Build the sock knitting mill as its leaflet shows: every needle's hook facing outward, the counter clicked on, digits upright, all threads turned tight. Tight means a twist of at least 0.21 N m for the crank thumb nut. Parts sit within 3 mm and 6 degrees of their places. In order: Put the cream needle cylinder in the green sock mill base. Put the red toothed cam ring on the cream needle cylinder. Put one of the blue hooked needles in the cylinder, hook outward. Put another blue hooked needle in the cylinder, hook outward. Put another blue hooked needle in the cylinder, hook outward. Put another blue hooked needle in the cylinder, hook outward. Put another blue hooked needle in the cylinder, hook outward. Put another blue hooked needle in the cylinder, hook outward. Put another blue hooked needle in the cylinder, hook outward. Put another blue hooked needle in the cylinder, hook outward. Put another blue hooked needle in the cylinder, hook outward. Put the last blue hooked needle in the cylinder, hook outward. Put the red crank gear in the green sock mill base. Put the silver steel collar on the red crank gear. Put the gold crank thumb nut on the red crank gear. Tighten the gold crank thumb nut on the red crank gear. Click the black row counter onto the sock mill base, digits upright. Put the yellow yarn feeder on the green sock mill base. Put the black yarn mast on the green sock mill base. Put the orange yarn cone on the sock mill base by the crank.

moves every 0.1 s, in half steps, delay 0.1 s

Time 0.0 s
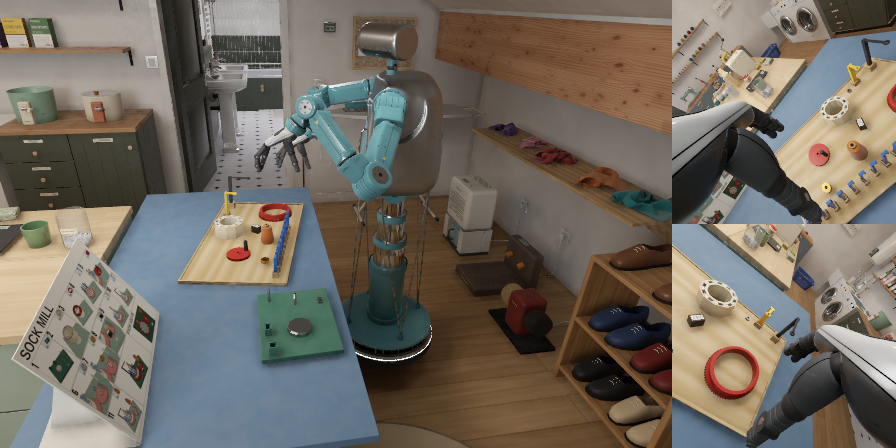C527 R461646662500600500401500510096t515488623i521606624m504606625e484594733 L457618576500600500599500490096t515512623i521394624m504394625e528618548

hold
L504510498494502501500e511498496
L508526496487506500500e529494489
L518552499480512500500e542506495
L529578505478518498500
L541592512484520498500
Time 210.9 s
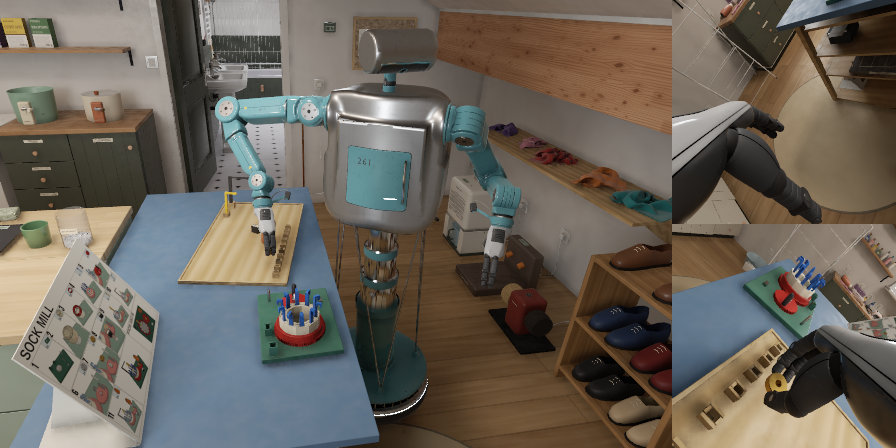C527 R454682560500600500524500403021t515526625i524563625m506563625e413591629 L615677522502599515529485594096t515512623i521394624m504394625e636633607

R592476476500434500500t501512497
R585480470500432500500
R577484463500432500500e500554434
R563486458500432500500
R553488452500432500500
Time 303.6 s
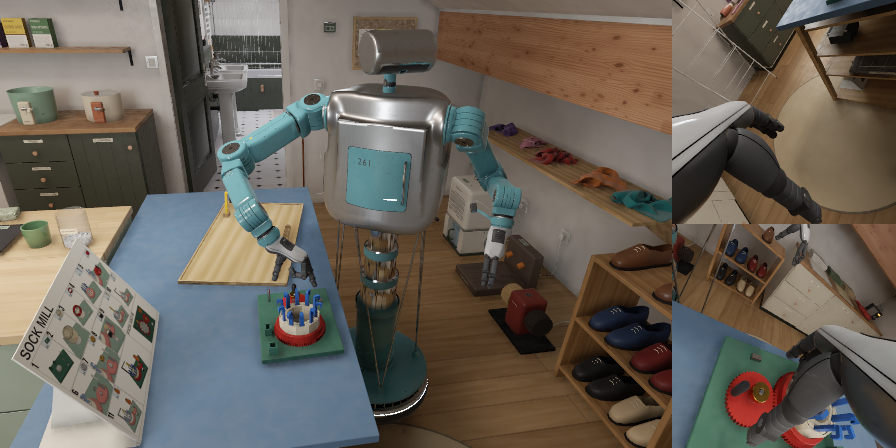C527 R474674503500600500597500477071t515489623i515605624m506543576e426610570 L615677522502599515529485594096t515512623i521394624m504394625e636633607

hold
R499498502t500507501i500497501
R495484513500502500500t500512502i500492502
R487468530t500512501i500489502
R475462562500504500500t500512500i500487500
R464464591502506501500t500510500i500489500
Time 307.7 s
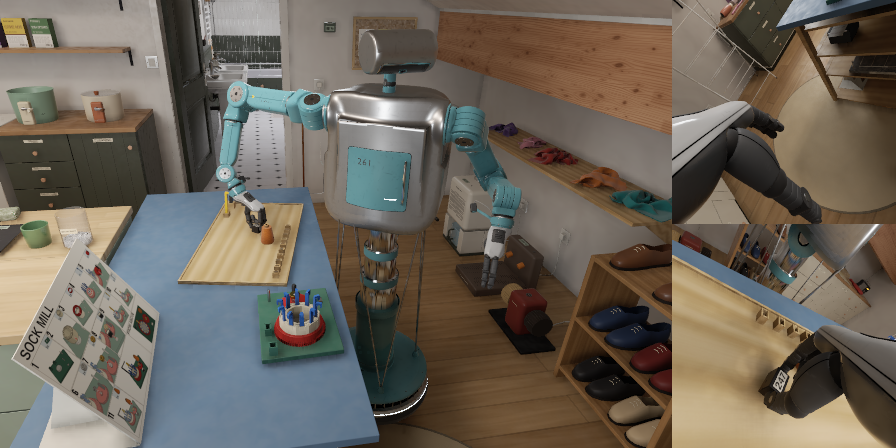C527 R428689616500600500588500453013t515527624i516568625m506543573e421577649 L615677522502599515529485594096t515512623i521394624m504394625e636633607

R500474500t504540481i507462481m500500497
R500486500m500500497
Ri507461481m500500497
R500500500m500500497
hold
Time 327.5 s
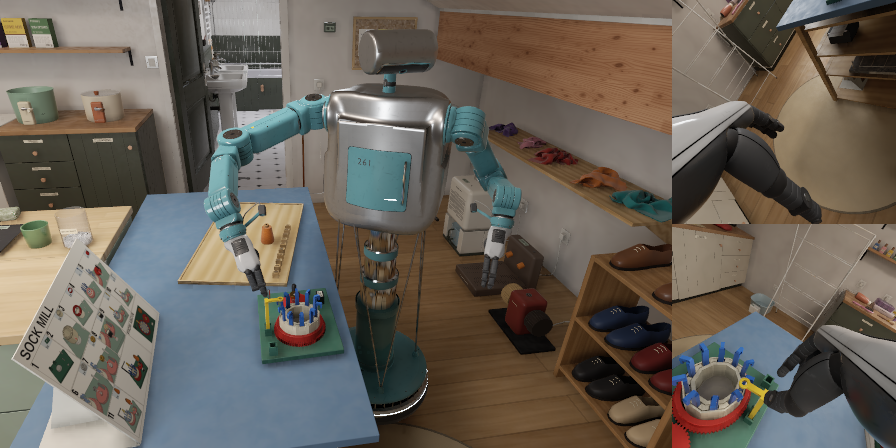C527 R458658471529595507527499404013t516527624i515567626m507543573e429598560 L615677522502599515529485594096t515512623i521394624m504394625e636633607

Re507536508
Re509538505
Re511536506
R500500500e513536503
Re516536502
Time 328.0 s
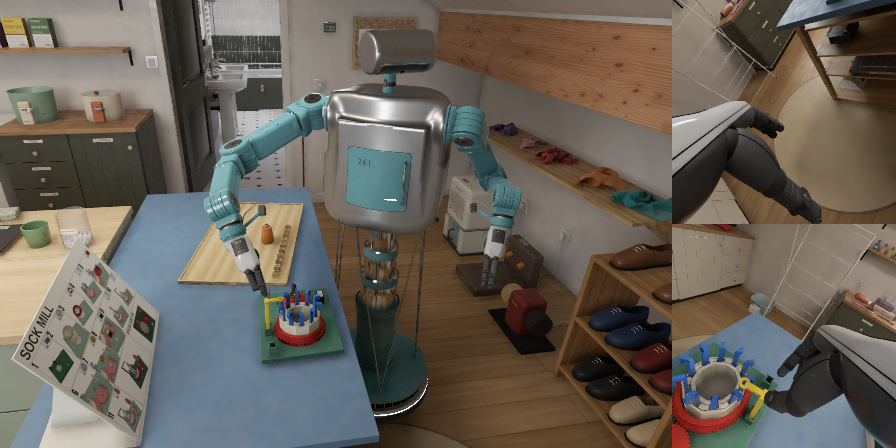C527 R458658471529595507527499404013t516527624i515567626m506543574e431608562 L615677522502599515529485594096t515512623i521394624m504394625e636633607

Re519536502
Re520534500
Re521532499
hold
hold
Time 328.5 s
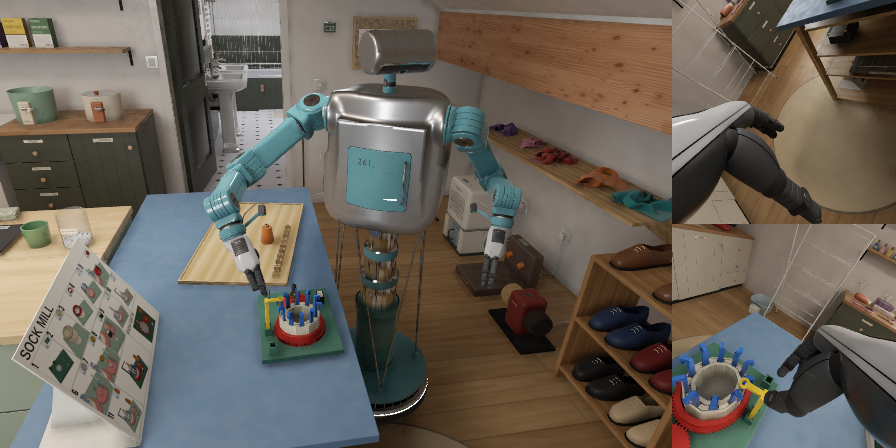C527 R458658471529595507527499404013t516527624i515567626m506543574e436616562 L615677522502599515529485594096t515512623i521394624m504394625e636633607

hold
R497482513500496500500
R491466531500488500500
R479458562501474498500
R470462591504462495500
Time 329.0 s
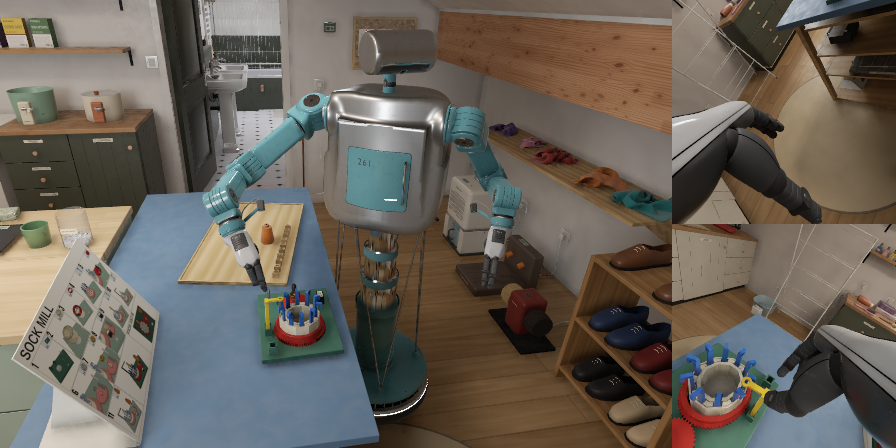C527 R457653476529595509533499406013t516527624i515567626m506543574e431615566 L615677522502599515529485594096t515512623i521394624m504394625e636633607

R465468607504454495500
R463474616504450495500
R463478619505448494500
R463482619506448495500
R462486620506448495500
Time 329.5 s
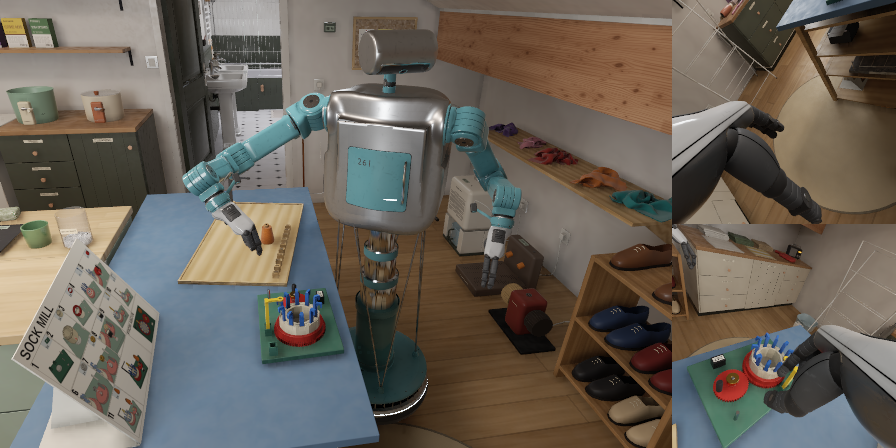C527 R447645505525594523569499428013t516527624i515567626m506543574e421612581 L615677522502599515529486594096t515512623i521394624m504394625e636633607

R462488620506448495500
R464490621507448498500
R464490621507448498500e475478554
R464492621507448498500e473464557
R464494621508448499500e473452560
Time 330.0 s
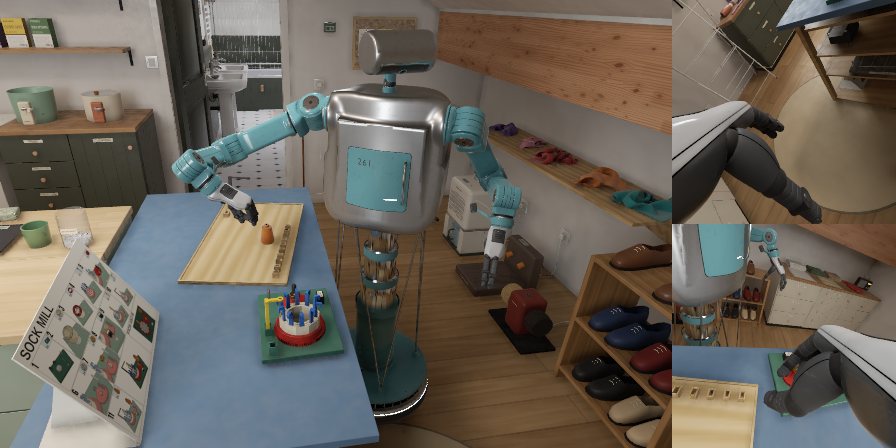C527 R437642538513593536594500467013t516527624i515567626m506543574e414607596 L615677522502599515529485594096t515512623i521394624m504394625e636633607

R464496621508450499500e479454562
R464496621508450499500
R465498623508448499500
R465500623508448499500
R464500624507448501500e496440573
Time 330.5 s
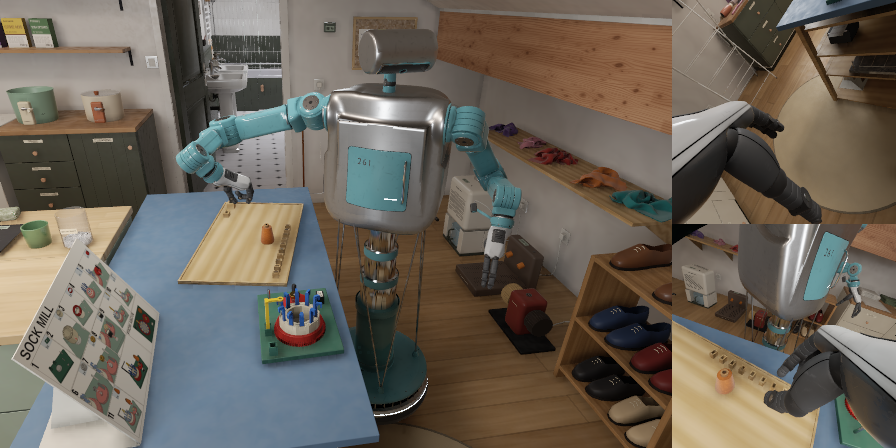C527 R427641570494590543599500513013t516527624i515567626m506543574e411596614 L615677522502599515529485594096t515512623i521394624m504394625e636633607

R464500624506448502500e501430574
R464502624506450502500
R466504625506450502500
R466504625508450503500
R466506625508450503500
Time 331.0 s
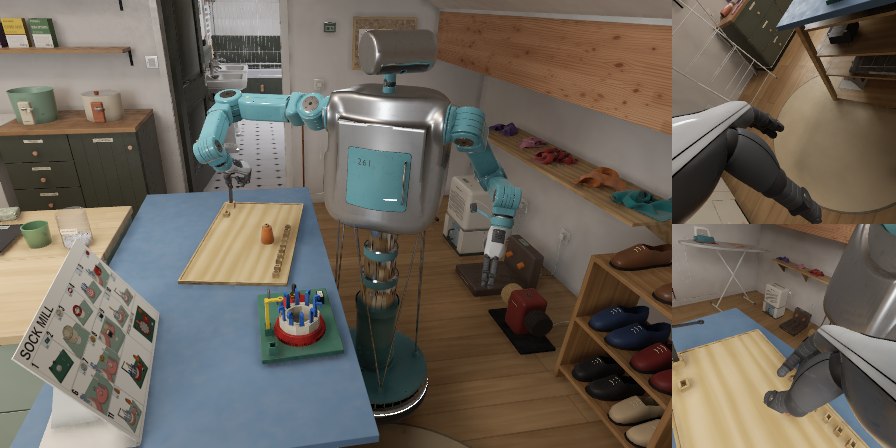C527 R416642603472588539582501557013t516527624i515567626m506543574e414576635 L615677522502599515529486594096t515512623i521394624m504394625e636633607

R464508624505448504500
R464508624505448504500
R464510624503450505500
R463512626502450504500
R463516626502450504500e556430529
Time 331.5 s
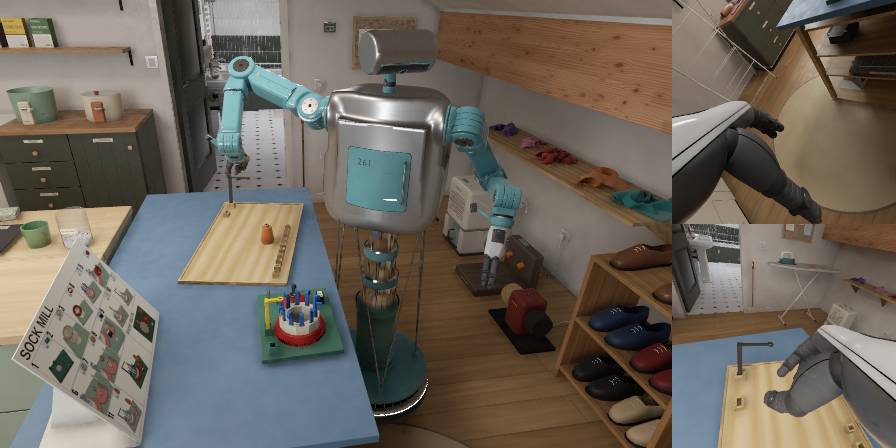C527 R405645639452585523544500590013t516527624i515567626m506543574e427552648 L615677522502599515529486594096t515512623i521394624m504394625e636633607

R464520624503450505500e547448521
R466528618501452506500e532470517
R470534606500458503500e518492516
R481538576500470503500
R488536544500482503500
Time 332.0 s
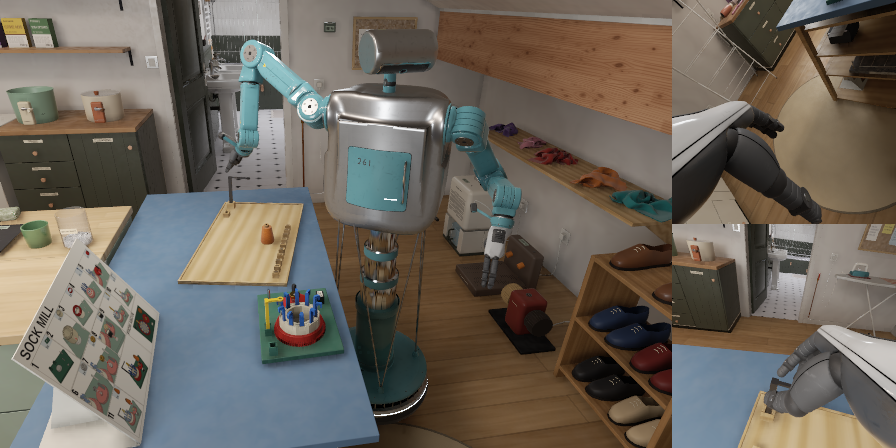C527 R396652666444583503506500600013t516527624i515567626m506543574e434546652 L615677522502599515529486594096t515512623i521394624m504394625e636633607

R495522519502492501500
hold
R500502500500500500500
hold
R500504500
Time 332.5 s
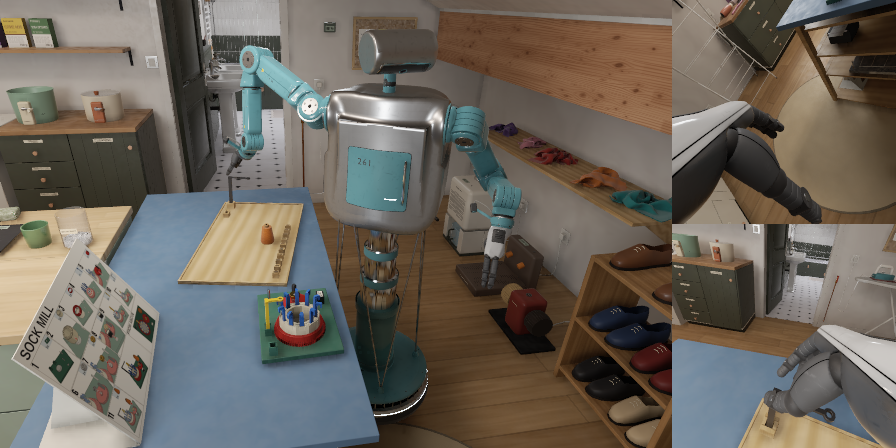C527 R396655669443582501502500600013t516527624i515567626m506543574e433548653 L615677522502599515529485594096t515512623i521394624m504394625e636633607

R502516501502498501500
R502530504503496502500t500503500i500495500
R500538503t499505500i500493500e479540501
R500536500502498501500i500493500e483536502
R500520500t500505500i501493500e490522500
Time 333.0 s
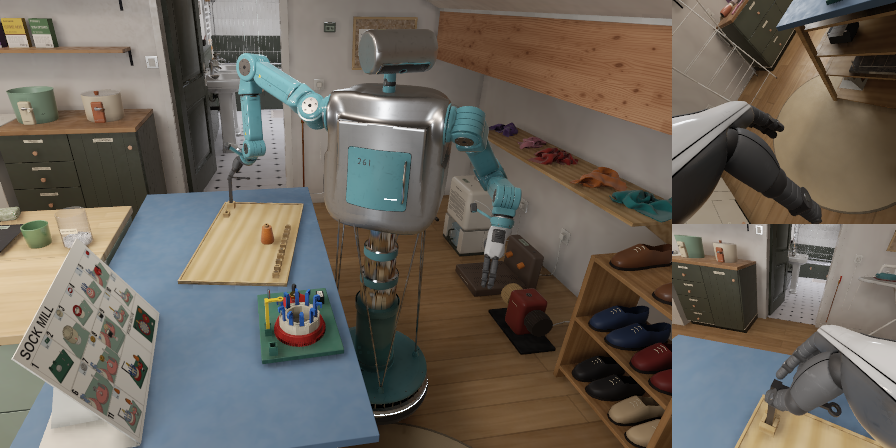C527 R396663669442582501500498600005t515531624i516560626m506543574e429556653 L615677522502599515529485594096t515512623i521394624m504394625e636633607

R500506500t500505500i501493500e495506496
Rt500505500i501493499
R501498498t500503499
R502484501t501510496i502489495m501500498
R502468501t502517494i503483493m501500497
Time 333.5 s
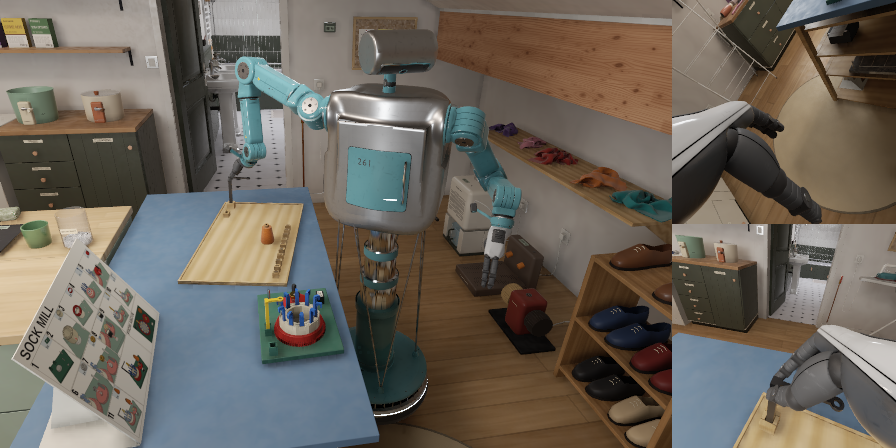C527 R396662669442582501500498600001t515533625i516556626m506543573e429555652 L615677522502599515529485594096t515512623i521394624m504394625e636633607

R500462500t502519493i503482492
R500464500m500500497
R499478502m500500497e516480505
Rm500500497
Rt503518494m500500497
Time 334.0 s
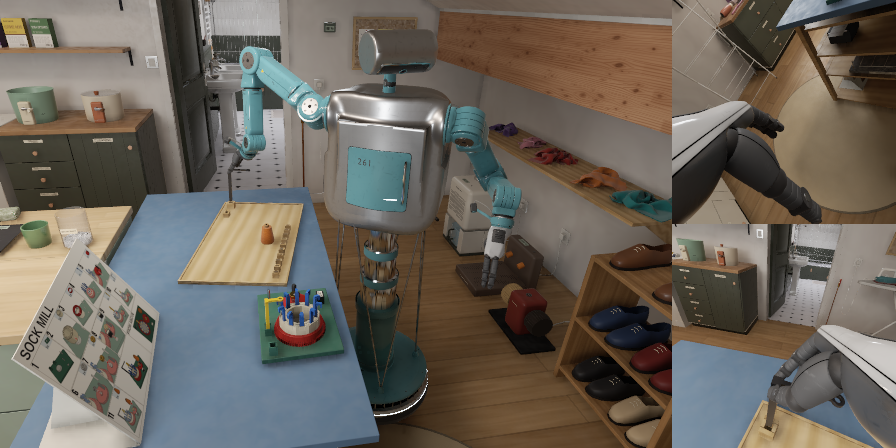C527 R396655669442582501500498600000t515534624i516555626m507543568e433549653 L615677522502599515529485594096t515512623i521394624m504394625e636633607

hold
R501496496m500500497
R504482488500506500500
R508464473500516500500
R516450441500534500500m500501498e509474489
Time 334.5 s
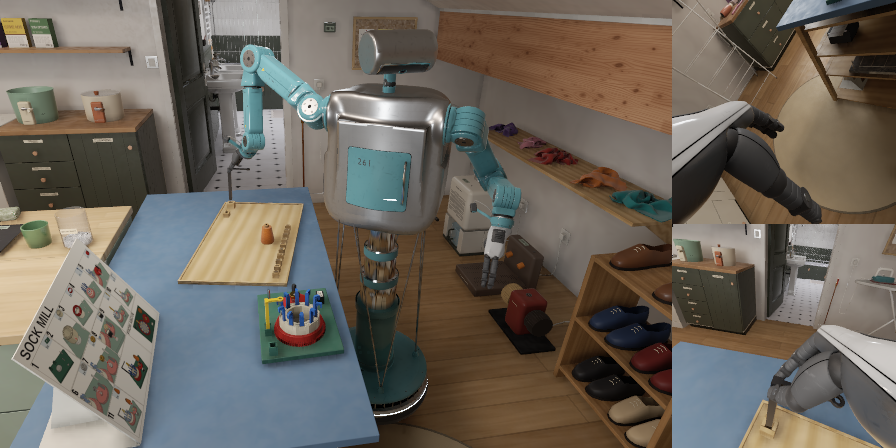C527 R397650665442581506508498600000t515534624i516555626m507543565e434546652 L615677522502599515529486594096t515512623i521394624m504394625e636633607

R523446412500552500500e497488488
R530450394498562499500e480512487
R533456383498566499500e464536484
R532460381498570499500e450556479
R532462378498570499500e444560464
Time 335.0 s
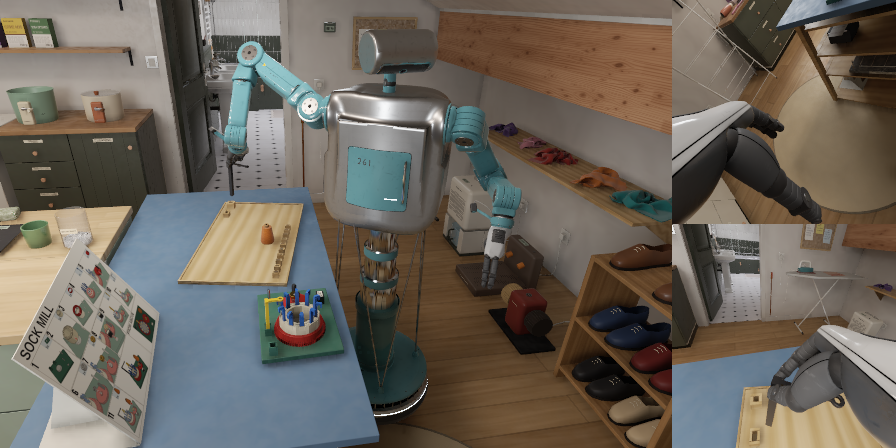C527 R405638640453582533557499582001t515534624i516555626m507544563e428550648 L615677522502599515529485594096t515512623i521394624m504394625e636633607

R532464378498570499500e444546441
R532468378498572499500e449544435
R532472378498574499500
R531474379498574499500
R530476381500572500500
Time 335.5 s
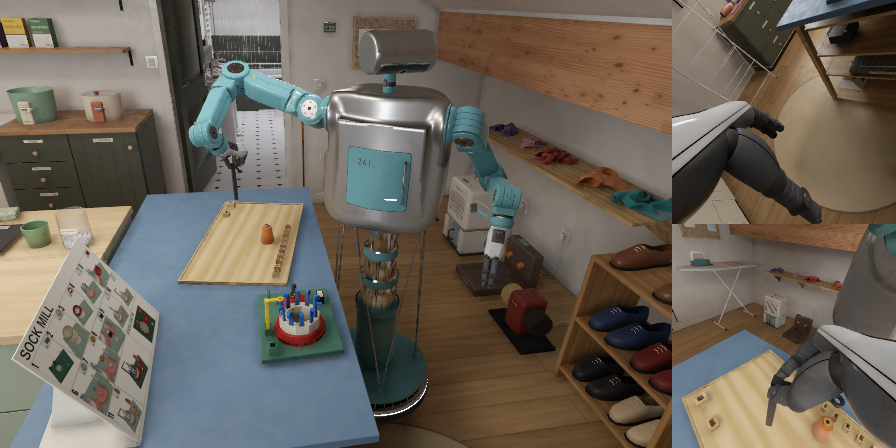C527 R415629609484583554595499530001t515534624i516555626m507544563e415566635 L615677522502599515529485594096t515512623i521394624m504394625e636633607

R531478382500572500500
R531478382500574500500
R531480382500574500500
R531482382499574502500
R533484383499574502500
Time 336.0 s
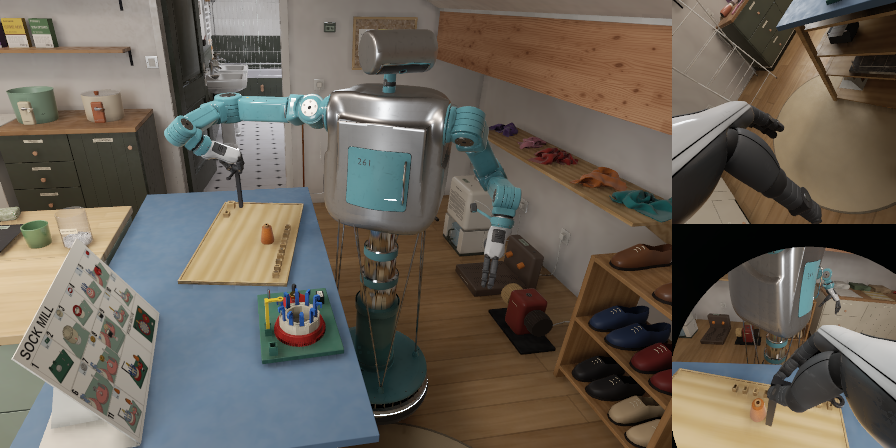C527 R424623578519583552594500466001t515534624i516555626m507544563e411586625 L615677522502599515529485594096t515512623i521394624m504394625e636633607

R533484383498574499500
R533486383498574499500
R531490385499574502500
R533490386499574502500
R534492385497574500500
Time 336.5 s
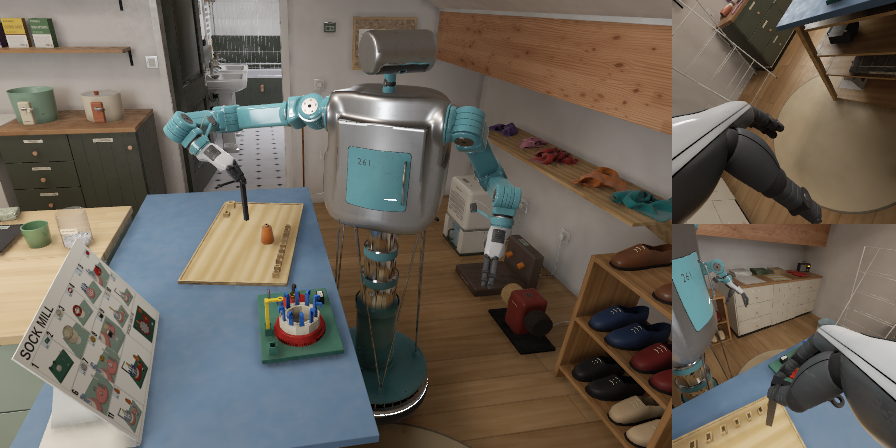C527 R435619544548583527547501412001t515534624i516555626m507544563e411592620 L615677522502599515529485594096t515512623i521394624m504394625e636633607

R534494385497574500500
R534498385499576502500t504518494m500501499
R536500386499576502500
R539502386497574500500
R541504385497574500500
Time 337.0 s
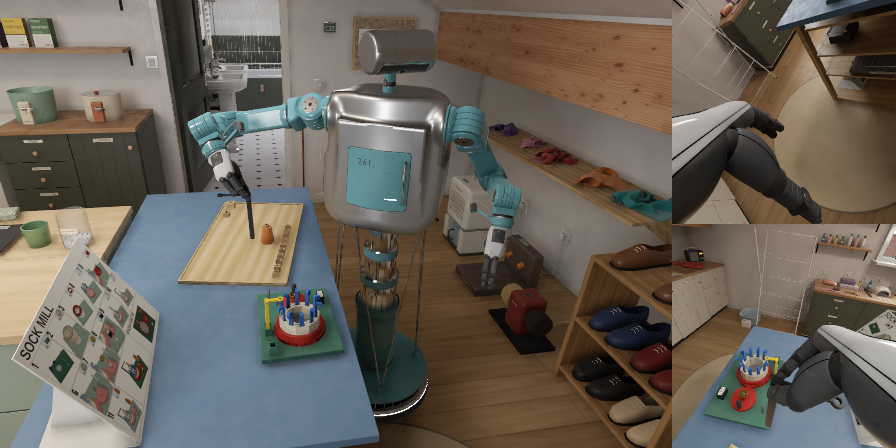C527 R444619516554584496489502401001t516534624i516555626m507545563e411597612 L615677522502599515529485594096t515512623i521394624m504394625e636633607

R540508384497574500500
R540512384496574502500
R543518384498574503500
R544522382499574502500
R543530384499574502500
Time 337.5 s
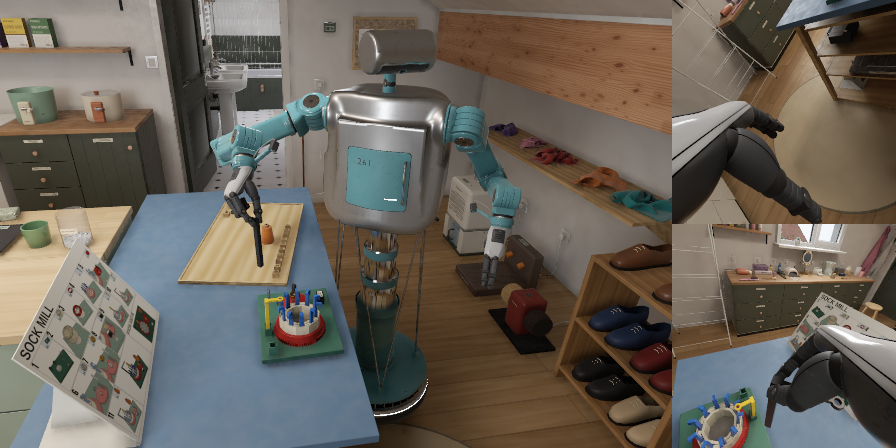C527 R454623484540584464431502428001t516534624i516555626m507545563e420610580 L615677522502599515529485594096t515512623i521394624m504394625e636633607

R542542388498572503500
R541556395498566503500
R539570404498560503500
R532586423498548503500
R523592444498536503500
